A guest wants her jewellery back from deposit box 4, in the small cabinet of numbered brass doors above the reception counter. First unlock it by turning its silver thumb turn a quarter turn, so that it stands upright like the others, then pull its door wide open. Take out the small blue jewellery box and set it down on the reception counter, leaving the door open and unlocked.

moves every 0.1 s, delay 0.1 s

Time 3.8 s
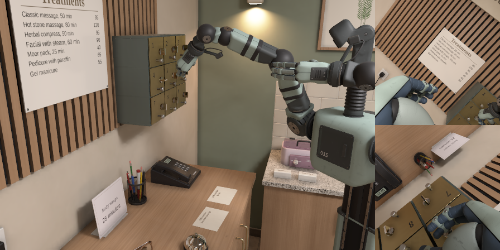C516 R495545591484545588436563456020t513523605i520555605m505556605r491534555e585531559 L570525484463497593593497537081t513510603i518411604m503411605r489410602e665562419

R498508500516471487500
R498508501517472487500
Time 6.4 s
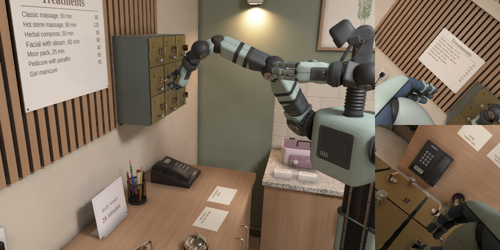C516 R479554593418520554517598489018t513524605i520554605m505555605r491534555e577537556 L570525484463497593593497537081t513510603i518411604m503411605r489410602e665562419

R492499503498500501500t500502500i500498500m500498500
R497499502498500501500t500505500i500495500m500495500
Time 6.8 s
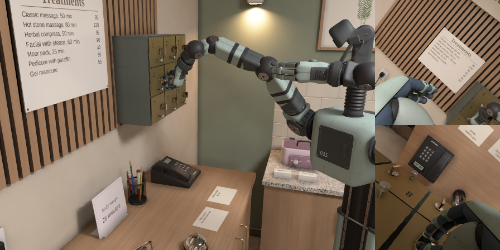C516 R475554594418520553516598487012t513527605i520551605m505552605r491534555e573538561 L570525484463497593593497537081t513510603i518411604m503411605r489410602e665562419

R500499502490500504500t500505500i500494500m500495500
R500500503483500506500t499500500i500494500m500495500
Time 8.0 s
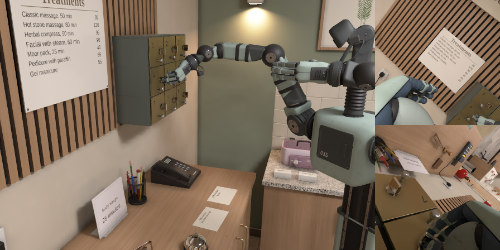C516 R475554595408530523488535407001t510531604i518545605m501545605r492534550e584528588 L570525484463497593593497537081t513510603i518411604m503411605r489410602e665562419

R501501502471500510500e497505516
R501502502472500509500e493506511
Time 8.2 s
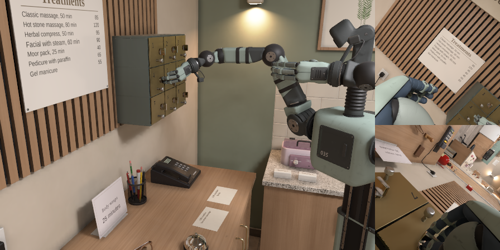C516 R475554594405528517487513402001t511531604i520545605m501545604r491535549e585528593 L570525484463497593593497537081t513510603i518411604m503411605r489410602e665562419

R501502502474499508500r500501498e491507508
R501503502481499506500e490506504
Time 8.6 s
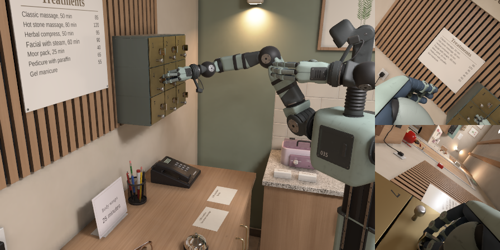C516 R475554595403521508488479403001t510531604i521543605m501547605r491536547e583531597 L570525484463497593593497537081t513510603i518411604m503411605r489410602e665562419

R501501501499500500500t506522491i496490495m504489494
Rt502507498i498497499m500496498
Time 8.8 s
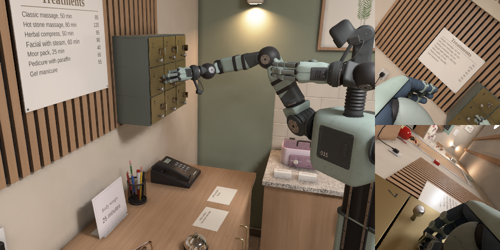C516 R475554595402520508487476404001t510531604i521544605m505547605r491536547e582531597 L570525484463497593593497537081t513510603i518411604m503411605r489410602e665562419

Rt500499500i501500500m494500500
Rt500499500i501500500m495500500
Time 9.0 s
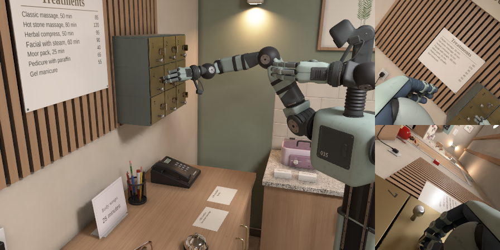C516 R475554595402520508487476404002t510531604i520544605m504548605r491536547e582531597 L570525484463497593593497537081t513510603i518411604m503411605r489410602e665562419

Rt501499500i501500500m498500500
Rt501499500i500501500m499500500
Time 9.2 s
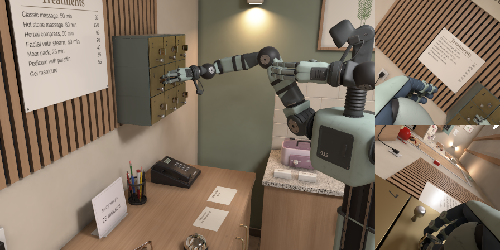C516 R475554595402521508487476404005t509529604i522545605m500549606r491536547e582531597 L570525484463497593593497537081t513510603i518411604m503411605r489410602e665562419

Rt502497500i500505500m500503499r500499502
Rt502493500i500510499m501508499r500499504
Rt503490500i500511500m502512499r500499504
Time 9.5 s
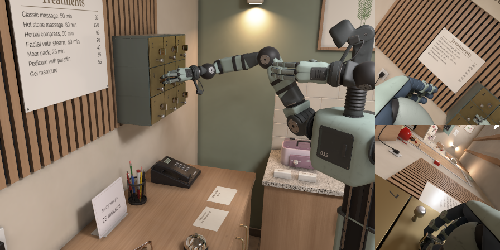C516 R475554595402521508487476404007t510528604i522546605m500550606r492536547e582531597 L570525484463497593593497537081t513510603i518411604m503411605r489410602e665562419

Rt503490500i499508500m503507500r500499505
Rt501497501m503502501r500499504
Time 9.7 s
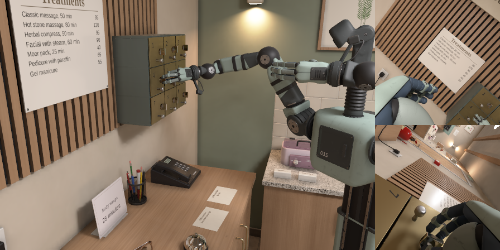C516 R475554595402521508487476404019t511523604i522554604m501556605r492535550e582531597 L570525484463497593593497537081t513510603i518411604m503411605r489410602e665562419

Rm503499501
Rt500499500i499504500m502502500r500500502
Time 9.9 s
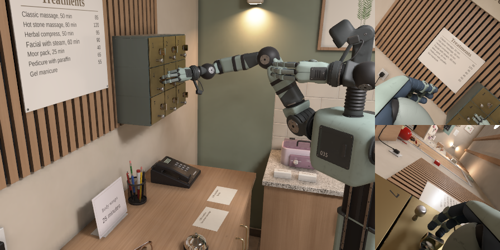C516 R474554595402521508487476404027t513519604i521557605m503559605r492534553e582531597 L570525484463497593593497537081t513510603i518411604m503411605r489410602e665562419

R505499499502500500500t500498500i499504501m501503500
R509499498504500499500e500496487
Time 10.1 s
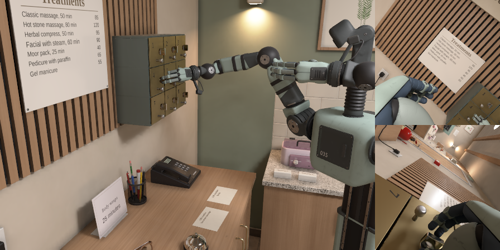C516 R474554595402521508487476404027t513519605i520558605m505559605r492534555e582531597 L570525484463497593593497537081t513510603i518411604m503411605r489410602e665562419

R514499495507500498500e502494478
R518500492508500498500e507493477
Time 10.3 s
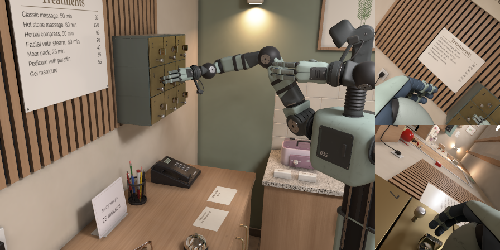C516 R476554595403521508487479403031t513518605i520561606m505561605r492534555e582530594 L570525485463497593593497537081t513510603i518411604m503411605r489410602e665562419

R516503489502502501500
R511506489493504506500
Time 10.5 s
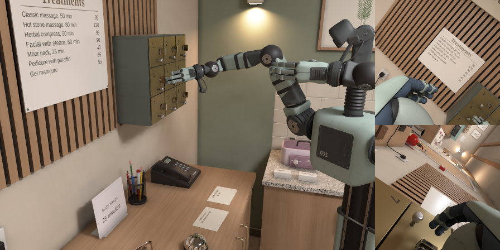C516 R479555593403522509487485402031t513517605i520562606m505561605r492534555e584529590 L570525484463497593593497537081t513510603i518411604m503411605r489410602e665562419

R504511488481504513500
R498515486471504518500
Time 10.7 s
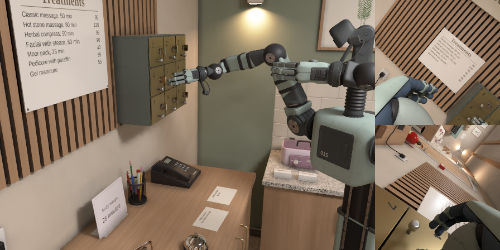C516 R482556590402519511485481403031t513517605i520562606m505561605r492534555e585528587 L570525484463496593593497537081t513510603i518411604m503411605r489410602e665562419

R493516487469504519500e473521532
R491514490472502518500t500502500i500498500m500498500e467531541
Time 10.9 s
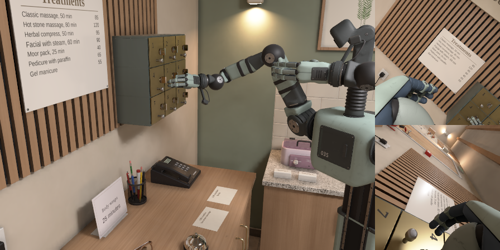C516 R482558587401508512486459410031t513517605i520562606m505561605r492534555e583530591 L571525484463496593593497537081t513510603i518411604m503411605r489410602e665562419

R489509496479501513500e471533538
R488505501487501508500t500501500e479528528
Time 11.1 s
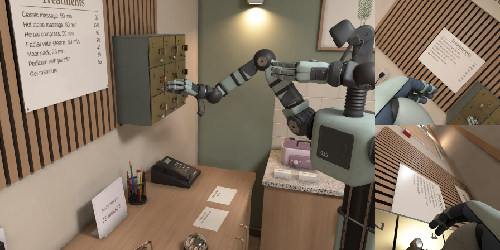C516 R479561584401498513491439421031t513518605i520561606m505561606r492534555e576536599 L570525484463497593593497537081t513510603i518411604m503411605r489410602e665562419

R488500503e486518515
R488499504
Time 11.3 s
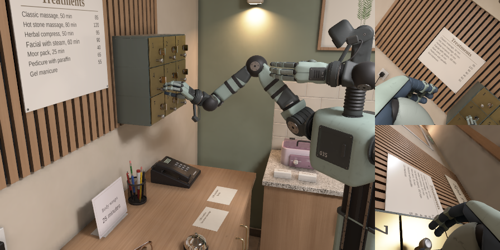C516 R476563585401494515494431428028t513519605i520560606m505560605r492534555e571542606 L570525485463497593593497537081t513510603i518411604m503411605r489410602e665562419

R490499503500499500500
R494499502
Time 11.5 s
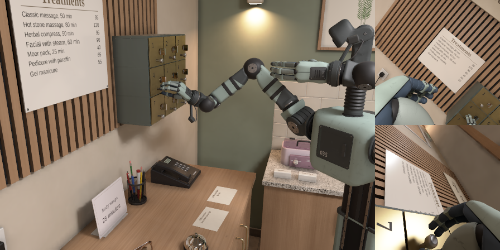C516 R473563586401492515495430429028t513519605i520560606m505560605r492534555e570544607 L570525485463497593593497537081t513510603i518411604m503411605r489410602e665562419

R497499501
hold
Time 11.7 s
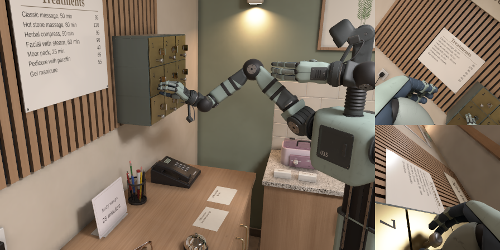C516 R471563586401493514495430429028t513519605i520560606m505560605r492534555e569545607 L570525484463497593593497537081t513510603i518411604m503411605r489410602e665562419

R502499500
hold
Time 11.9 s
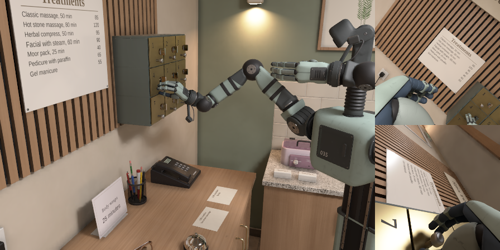C516 R471563587401493514495430429028t513519605i520560606m505560605r492534555e569545607 L570525484463497593593497537081t513510603i518411604m503411605r489410602e665562419

Rt500502500i500497500m500498500
Rt500506500i500494500m500494500
Rt500509500i500494500m500494500
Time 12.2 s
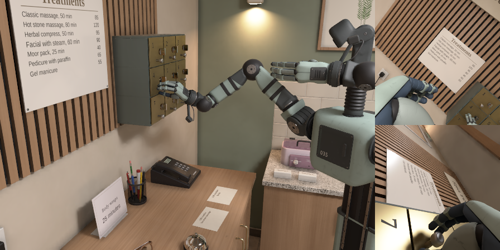C516 R471563586401493514495430429025t513520605i520558606m505558605r492534555e569545607 L570525484463497593593497537081t513510603i518411604m503411605r489410602e665562419

R502499500500501501500t500505500i500493500m500494500
R503499500t500505500i500494500m500494500
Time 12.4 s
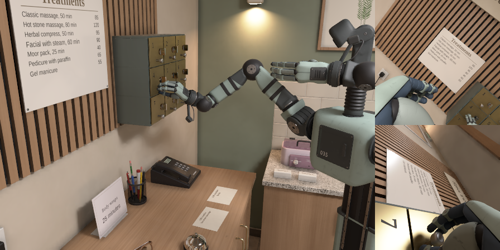C516 R471563587401493514495430429016t513525605i520554606m505554606r492534555e569545607 L570525484463497593593497537081t513510603i518411604m503411605r489410602e665562419

R503499500500501500500t500503499i500497499m500498499
R503498500t501513496i499494497m500494497r500500499
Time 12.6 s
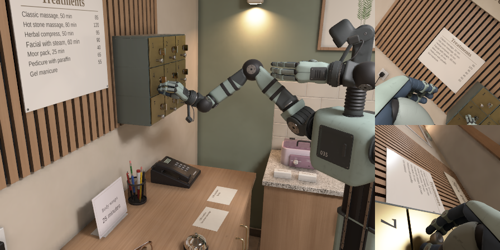C516 R471563586401492515495430429010t513527605i520550606m505551606r492534555e569545607 L570525484463497593593497537081t513510603i518411604m503411605r489410602e665562419

R503498500500501500500t502519492i499491496m500491495r500500497
Rt502519492i499491497m500490496
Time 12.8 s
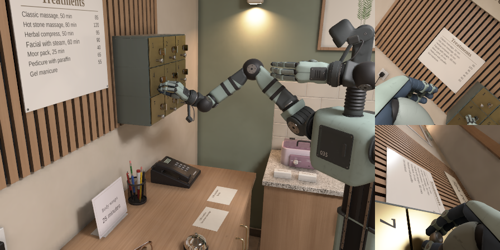C516 R471563587402492516494430429004t513532603i519547604m505550605r492534555e569544607 L570525484463497593593497537081t513510603i518411604m503411605r489410602e665562419

R504498499500501500500m499491496r500500498
R505497499500501501500t500513494i498493497r500500498
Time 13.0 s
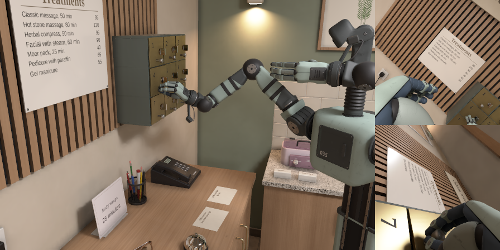C516 R471563586402493517493430429000t515536602i520545604m506548604r492534553e569544607 L570525484463497593593497537081t513510603i518411604m503411605r489410602e665562419

R505497500500501501500t498509497i498494498m499493497r500500498
Rt497504499i499497499m500496499r500500498
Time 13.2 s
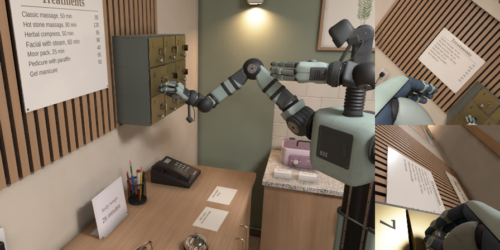C516 R472563586402492517493430429000t515536602i519545604m504547604r492534552e569544607 L570525484463497593593497537081t513510603i518411604m503411605r489410602e665562419

R504497502500501500500r500500498
R505497502499502500500i500498499m501497499r500501498
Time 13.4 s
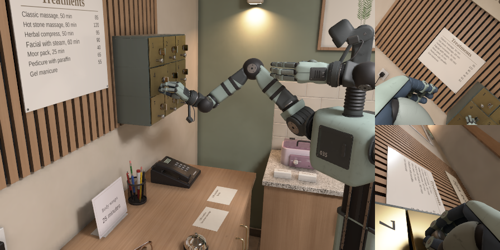C516 R472563586402492518493430429000t515535603i519545604m504547604r492534550e569544606 L570525484463497593593497537081t513510603i518411604m503411605r489410602e665562419

R505497501499502501500t496504499i500498500r500501498
R506496501500503501500t496501500i500499500m500498499r500501498
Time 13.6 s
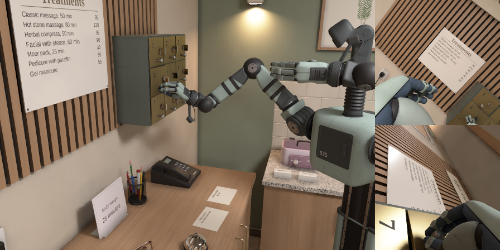C516 R472563586402493519491430429000t515535603i520546604m505547605r492535549e570543606 L570525484463497593593497537081t513510603i518411604m503411605r489410602e665562419

R507496498500506500500t495500500m500499500r500501499
R508496495500511501500t496500500i499500500m500499500
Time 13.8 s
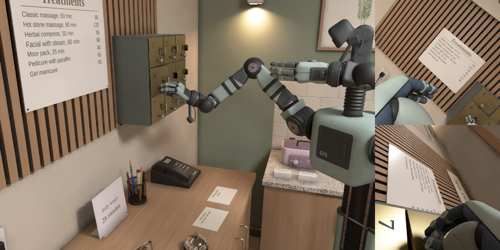C516 R472563586403492522490430429001t515534604i520546605m505548605r492535548e570543606 L570525484463497593593497537081t513510603i518411604m503411605r489410602e665562419

R510497490500516501500t497500500r500500502
R511498487500520501500t497500500m500500499r500499503
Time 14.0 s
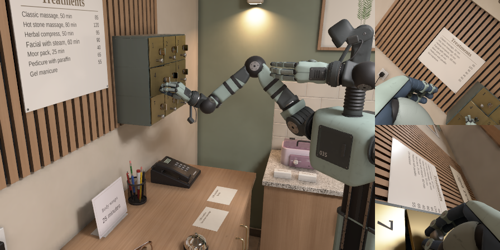C516 R473562585405492531483430431003t514532604i520547605m505548605r492536548e571541604 L570525485463497593593497537081t513510603i518411604m503411605r489410602e665562419

R511498484500521501500t498500500m500501500r500499503
R509498482500521500500i500499500r500499503
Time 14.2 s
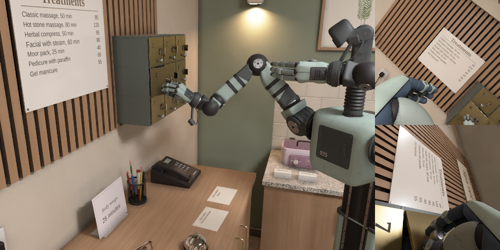C516 R475562582411492545473430434005t513531604i520548605m505548605r492535550e572539602 L570525485463497593593497537081t513510603i518411604m503411605r489410602e665562419

R507498482500521500500t500500499
R504497484500521501500r500500502
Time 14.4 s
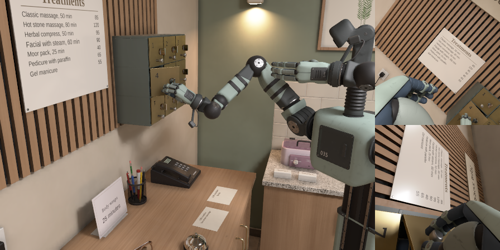C516 R477562578419492558463430439007t512530605i520549606m505549605r492534552e572541606 L570525484463496593593497537081t513510603i518411604m503411605r489410602e665562419

R501497484500521501500i500498499
R500498482500521500500r500500501
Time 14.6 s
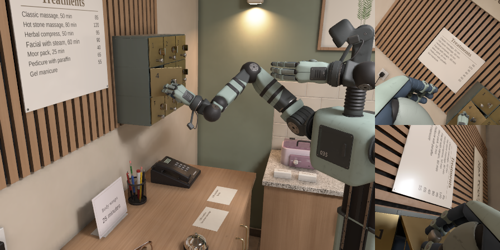C516 R477562576429491570454430445008t513528604i520549606m505549605r492534553e567548609 L570525485463497593593497537081t513510603i518411604m503411605r489410602e665562419

R499498482500521500500t500506499i499497499m500498499
R497498482500521500500r500500499
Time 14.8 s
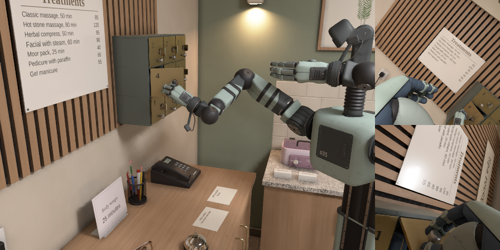C516 R477562572442492581446430454008t513528604i520549606m505549605r492534553e560554607 L570525485463497593593497537081t513510603i518411604m503411605r489410602e665562419

R496499483500519501500t500507498m500498499r500500498
R495499485500517501500
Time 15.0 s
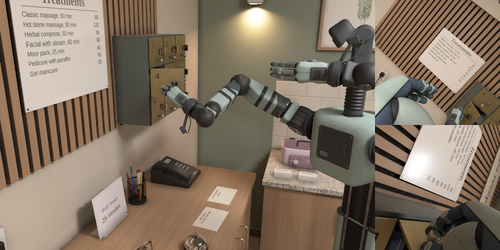C516 R476562569455492589439430463008t513528605i520549606m505549605r492534553e555560600 L570525484463497593593497537081t513510603i518411604m503411605r489410602e665562419

R497498489500513500500i499496498r500501498
R499499492500509500500t500505499i500497499
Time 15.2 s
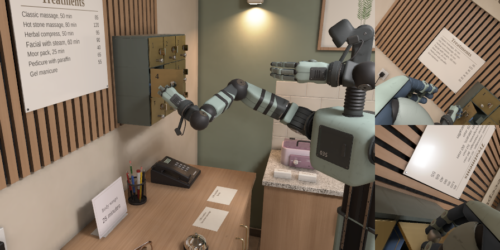C516 R475562567467492594435430471008t513529604i520550606m505549605r492534551e551563593 L570525484463497593593497537081t513510603i518411604m503411605r489410602e665562419

R500499494t500501500i500499500m500499500r500500501
Rt500499500i500500501m500500499
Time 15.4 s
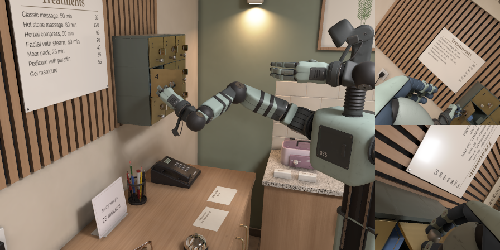C516 R475562566473492596433430475008t513529604i520550606m505550605r492535551e549566589 L570525485463497593593497537081t513510603i518411604m503411605r489410602e665562419

R502498496i499500500m500500499
Rt500499500i499500499m500501499
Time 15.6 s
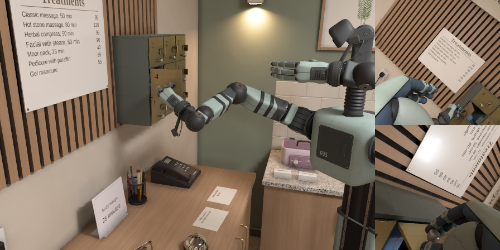C516 R475562566473492596433430475010t513528604i521552607m505550605r492535552e549566588 L570525485463497593593497537081t513510603i518411604m503411605r489410602e665562419

Rt500498500i499500499
Rt500497500i500502499m500502500
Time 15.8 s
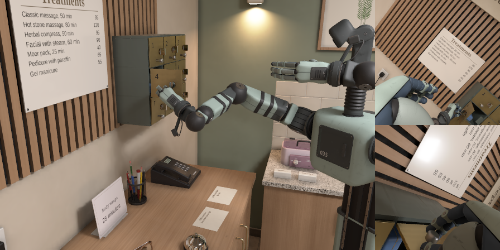C516 R475562565472492596433430475012t513527605i520552606m505552605r492535552e549566587 L570525484463497593593497537081t513510603i518411604m503411605r489410602e665562419

Rt500493500i500507499m500506500r500500501
Rt500491500i500511499m500511500r500499502
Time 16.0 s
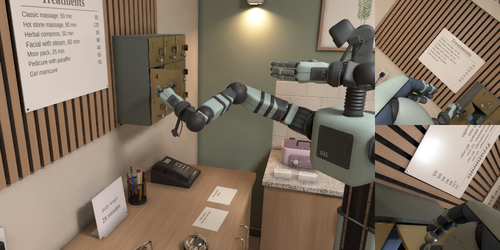C516 R475562565472492596433430474015t513525605i520554606m505553605r492535552e549566587 L570525484463497593593497537081t513510603i518411604m503411605r489410602e665562419

R502499501t500492500m500509500r500499502
Ri500504500m500505500r500500502
